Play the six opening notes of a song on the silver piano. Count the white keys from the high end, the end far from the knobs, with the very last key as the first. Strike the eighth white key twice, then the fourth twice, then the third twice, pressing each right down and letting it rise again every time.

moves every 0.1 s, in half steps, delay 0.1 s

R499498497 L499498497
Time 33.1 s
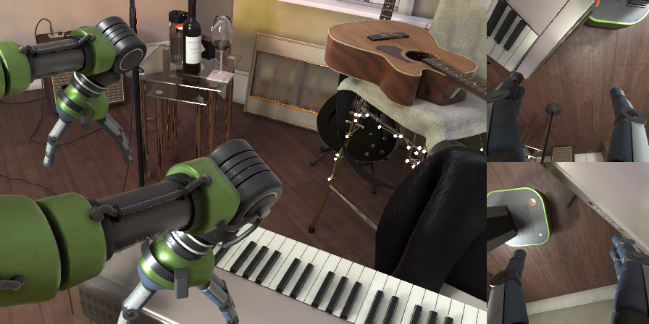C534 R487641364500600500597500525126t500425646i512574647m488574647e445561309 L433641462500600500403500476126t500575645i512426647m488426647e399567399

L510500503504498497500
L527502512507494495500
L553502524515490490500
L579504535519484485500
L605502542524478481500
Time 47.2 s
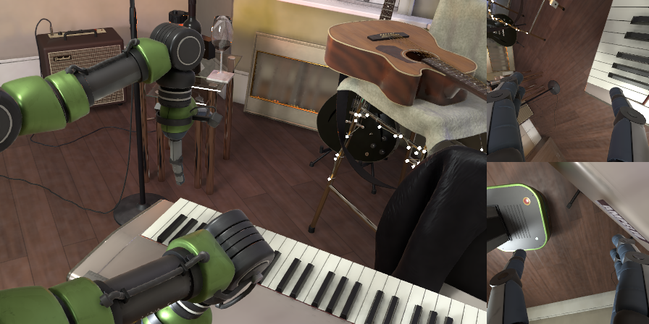C534 R487666364500600500597500525126t500425646i512574647m488574647e445586309 L482641477522587545470550419126t500575646i512426647m488426647e412590408

done
